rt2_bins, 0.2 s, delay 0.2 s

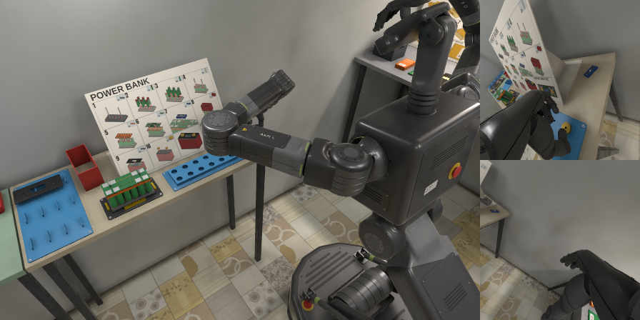R 360 -299 339, 0 0 -100, 100 0 0, 96, tips 15 -12 123, 21 106 124, 4 106 125, -13 107 122, -28 104 102. L 517 171 49, 0 0 -100, -64 -77 0, 18, tips 16 -24 107, 17 -71 108, 6 -43 74, -10 -40 67, -22 -39 60. Base. Camera -253 716 761, 62 -40 -67, -56 -83 -2

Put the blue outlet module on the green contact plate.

0 128 128 128 128 128 128 0 128 128 128 128 128 128 128 128 128 128 128 128 128 128 128 166 122 124 128 129 132 207 128 128 128 128 128 128 128 128 128 128 128 128 128 128 128 128 128 128
